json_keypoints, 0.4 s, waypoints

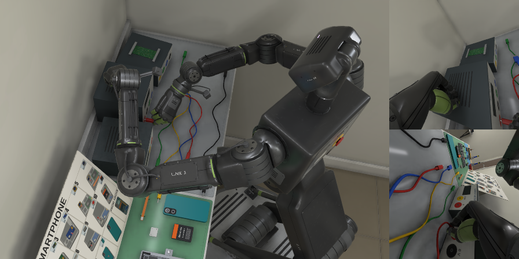R 456 171 41, 44 39 -81, -62 78 3, 0, tips 18 37 125, 17 53 126, 7 45 62, -11 43 56, -22 42 51. L 567 223 165, 6 -2 -100, -94 34 -7, 0, tips 14 -38 124, 16 -57 126, 6 -44 75, -10 -40 66, -21 -39 59. Base. Camera -184 754 1345, 34 -43 -84, -70 -71 8
{"right": {"points": [402.9, 124.4, 137.4, 462.5, 163.3, 40.2, 450.0, 178.9, 40.9], "thumb": [18.3, 37.0, 125.1], "index": [17.3, 53.2, 126.2], "middle": [6.6, 44.8, 62.3], "ring": [-10.6, 42.6, 55.9], "little": [-22.1, 42.0, 51.2]}, "left": {"points": [559.3, 225.6, 284.8, 557.6, 226.1, 164.4, 576.3, 219.3, 165.7], "thumb": [14.2, -38.1, 123.9], "index": [16.2, -56.6, 125.8], "middle": [6.1, -43.6, 74.8], "ring": [-9.6, -39.8, 66.1], "little": [-21.3, -38.8, 59.2]}, "base": [0.0, 0.0, 0.000]}

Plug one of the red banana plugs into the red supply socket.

{"right": {"points": [423.2, 132.5, 140.2, 484.1, 171.5, 43.9, 471.7, 187.2, 44.6], "thumb": [16.1, 49.1, 121.3], "index": [18.5, 41.7, 122.4], "middle": [6.6, 44.9, 62.4], "ring": [-10.8, 42.8, 55.5], "little": [-21.7, 42.1, 51.3]}, "left": {"points": [559.8, 224.8, 265.0, 556.2, 225.9, 144.7, 575.5, 218.9, 145.8], "thumb": [17.3, -34.0, 124.9], "index": [15.9, -56.7, 125.0], "middle": [6.1, -43.7, 74.8], "ring": [-9.7, -39.9, 66.0], "little": [-21.1, -38.8, 59.1]}, "base": [-0.1, 0.0, 0.000]}
